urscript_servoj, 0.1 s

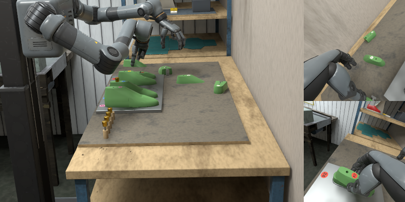R joints 53 10 -60 97 70 -68 6, 375 233 117, -33 4 -94, 11 99 0, 29, tips 17 24 124, 25 68 125, 6 70 125, -14 43 56. L joints 13 72 -13 118 65 -62 16, 561 320 170, 0 0 -100, -94 35 0, 74, tips 17 -1 123, 28 -92 125, 6 -92 125, -13 -40 66. Torso joints 716. Base. Camera 609 -1867 634, -7 94 -32, 100 6 -4
servoj([0.9247, 0.1699, -1.0456, 1.6994, 1.2185, -1.1813, 0.0986]) # right
rq_move(179) # right
set_thumb([0.017, 0.024, 0.124]) # right
set_index([0.025, 0.068, 0.125]) # right
set_middle([0.006, 0.070, 0.125]) # right
set_ring([-0.014, 0.043, 0.056]) # right
servoj([0.2257, 1.2553, -0.2245, 2.0656, 1.1362, -1.0892, 0.2869]) # left
rq_move(57) # left
set_thumb([0.017, -0.001, 0.123]) # left
set_index([0.028, -0.092, 0.125]) # left
set_middle([0.006, -0.092, 0.125]) # left
set_ring([-0.013, -0.040, 0.066]) # left
set_torso([0.716])
set_base([0.000, 0.000, 0.0000])

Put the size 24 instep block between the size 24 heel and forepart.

servoj([0.9575, 0.0805, -1.0698, 1.5584, 1.3019, -1.1741, -0.0720]) # right
rq_move(218) # right
set_thumb([0.019, 0.043, 0.119]) # right
set_index([0.024, 0.059, 0.123]) # right
set_middle([0.006, 0.061, 0.122]) # right
set_ring([-0.013, 0.043, 0.056]) # right
servoj([0.2276, 1.2544, -0.2262, 2.0671, 1.1347, -1.0905, 0.2894]) # left
set_thumb([0.016, -0.001, 0.123]) # left
set_index([0.027, -0.092, 0.125]) # left
set_middle([0.006, -0.093, 0.125]) # left
set_ring([-0.013, -0.040, 0.067]) # left
set_base([0.000, 0.000, -0.0003])
